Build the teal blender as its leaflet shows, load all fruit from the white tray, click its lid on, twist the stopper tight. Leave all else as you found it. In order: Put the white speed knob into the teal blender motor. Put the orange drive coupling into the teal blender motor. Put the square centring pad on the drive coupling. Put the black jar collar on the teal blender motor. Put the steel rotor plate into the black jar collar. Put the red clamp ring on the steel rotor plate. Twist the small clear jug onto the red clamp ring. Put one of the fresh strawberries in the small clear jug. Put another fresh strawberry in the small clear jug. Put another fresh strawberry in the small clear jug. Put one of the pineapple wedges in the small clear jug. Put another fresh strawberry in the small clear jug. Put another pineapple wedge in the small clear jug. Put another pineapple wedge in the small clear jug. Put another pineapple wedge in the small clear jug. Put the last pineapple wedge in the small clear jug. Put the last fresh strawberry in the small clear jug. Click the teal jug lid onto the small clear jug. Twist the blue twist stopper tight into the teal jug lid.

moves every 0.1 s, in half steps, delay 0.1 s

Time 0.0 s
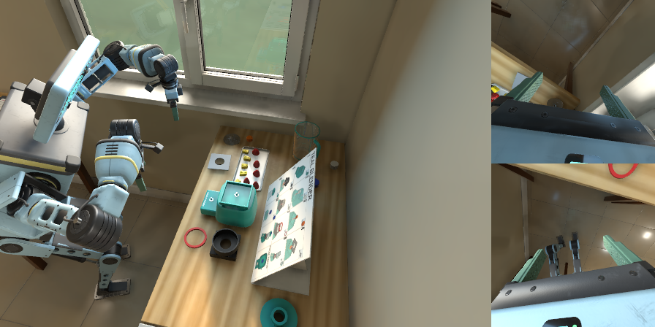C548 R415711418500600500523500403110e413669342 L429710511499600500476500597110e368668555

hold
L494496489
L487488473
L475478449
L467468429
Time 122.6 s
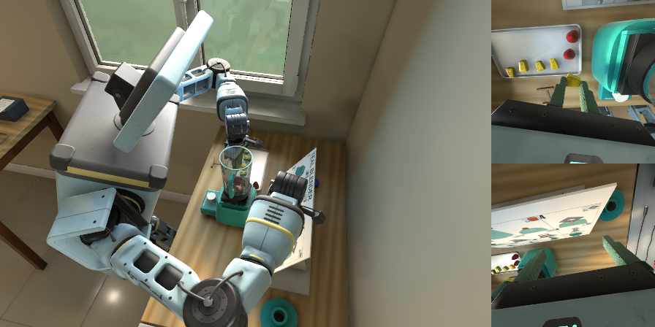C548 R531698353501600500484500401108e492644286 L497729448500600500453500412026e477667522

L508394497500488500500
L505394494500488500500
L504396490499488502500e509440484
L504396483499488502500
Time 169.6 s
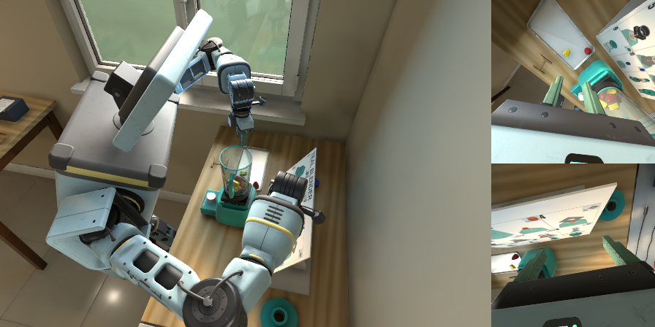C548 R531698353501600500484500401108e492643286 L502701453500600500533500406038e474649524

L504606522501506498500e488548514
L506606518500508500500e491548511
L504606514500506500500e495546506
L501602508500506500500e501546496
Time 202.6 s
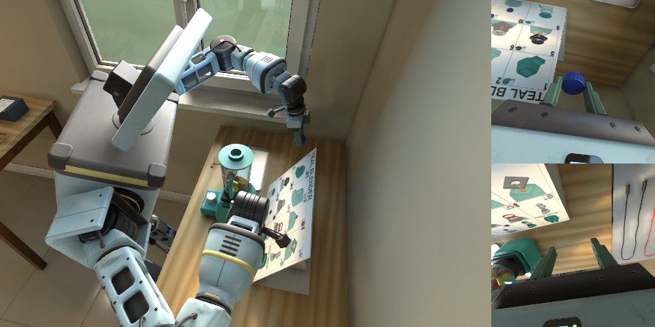C548 R508697338500600500480500402066e475646268 L555694450525597494525500597040e487639507

L437444472499462502500e483450496
L435446468499464502500
L436448463499464502500
L436456463499464502500
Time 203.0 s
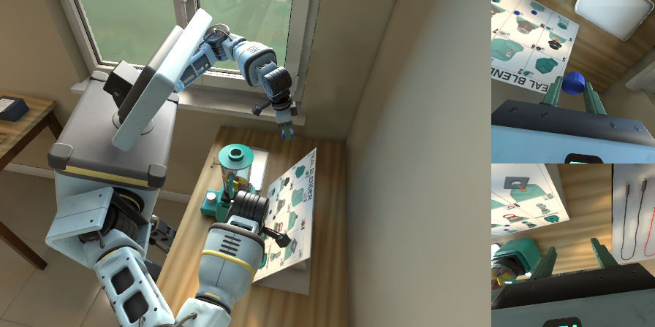C548 R508697338500600500480500402066e475646268 L541682444526596501498500600040e483629507

L436456461500462500500
L435458459500462500500e492452467
L432462457499464502500e490450462
L430466455499464502500
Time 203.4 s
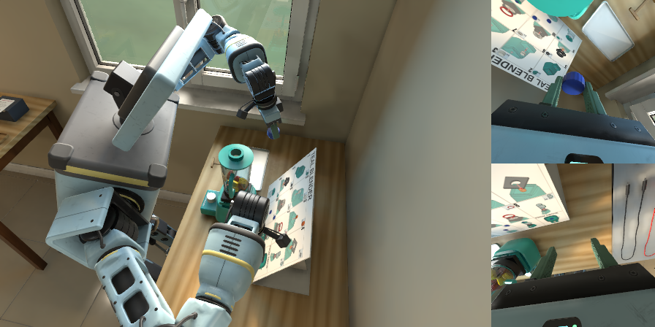C548 R508697338500600500480500402066e475646268 L527672435525596508469500595040e481619501

L432468454499464502500
L432474454499464502500
L430478452499464502500
L430484452500464500500e504478450
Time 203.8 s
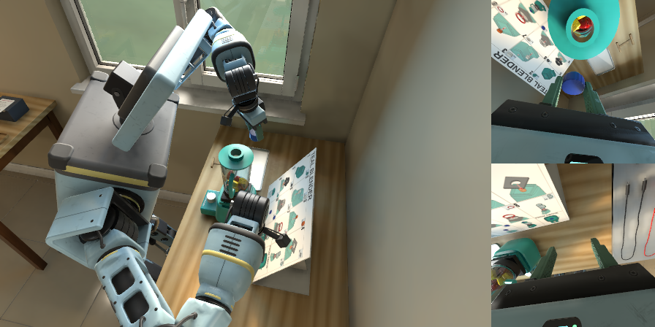C548 R508697338500600500480500402066e475646268 L514666426522597513447500585040e480610492

L433488452500466500500
L448496463499474502500
L463500476499484502500
L481502489499492502500
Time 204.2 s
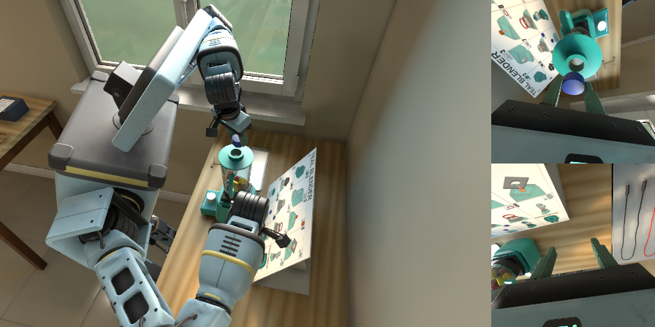C548 R508697338500600500480500402066e475646268 L499663416518597519427500569040e479605482

hold
hold
hold
hold
hold
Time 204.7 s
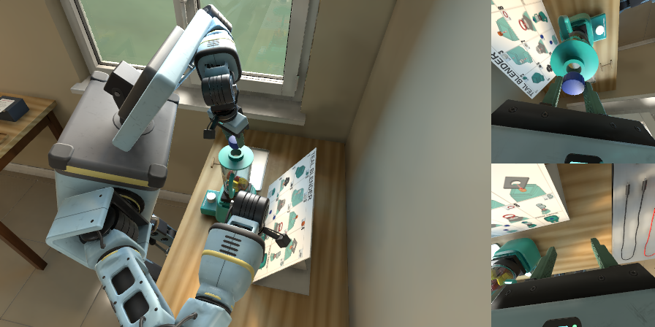C548 R508697338500600500480500402066e475646268 L498664415517597519426500567040e479604480

L500500500
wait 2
L501512498
L501522498
L501526498
L503522500
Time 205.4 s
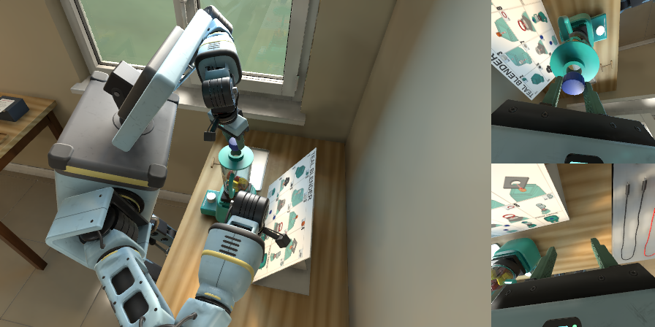C548 R508697338500600500480500402066e475646268 L498666415517597519426500567040e480605480

L502518501
L500514500
L500512500
L500512500
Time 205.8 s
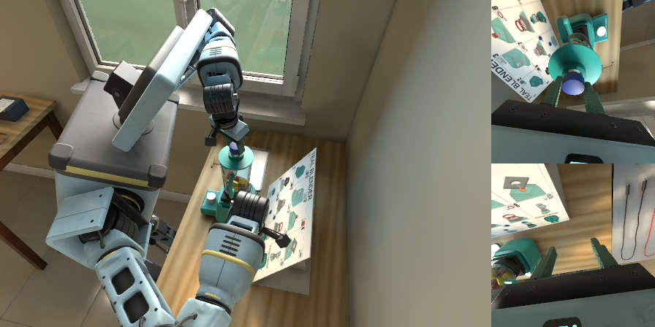C548 R508697338500600500480500402066e475646268 L498670415517597519426500567040e482606480

hold
hold
hold
L500506500
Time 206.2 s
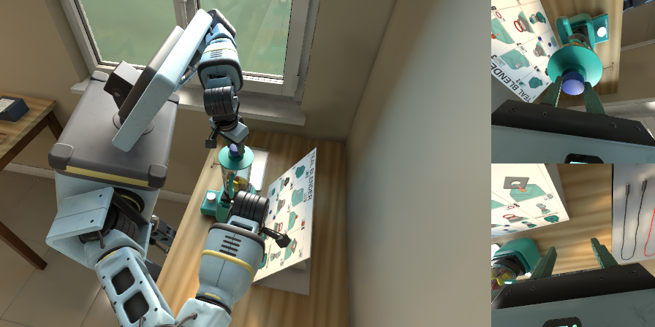C548 R508697338500600500480500402066e475646268 L498672415517597519426500567040e482607480

L500510500501502498500
L500508500501510498500
L501504498500518500500
L500504500500528500500
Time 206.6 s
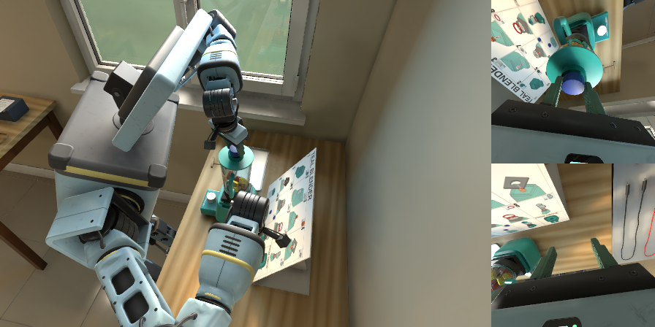C548 R508697338500600500480500402066e475646268 L498673415518597519429500571040e483607480

L500504500500536500500
L500504500500538500500
L501504498500540500500e501510520
L501504498500540500500
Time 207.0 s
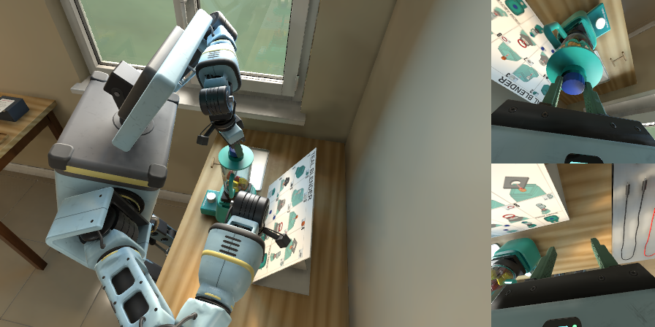C548 R508697338500600500480500402066e475646268 L498673415522597513450500587040e483610483

L500504500500538500500
L500502500500538500500
L500502500500540500500
L500502500500540500500
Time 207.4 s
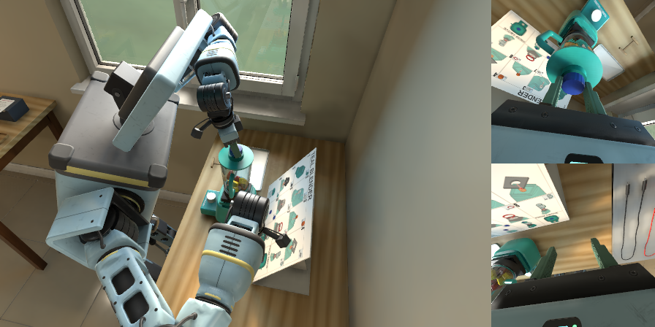C548 R508697338500600500480500402066e475646268 L498673415525597506477500597040e484612487

L500502500500538500500
L500502500500538500500
L500502500500540500500e500514518
L500502500502538501500
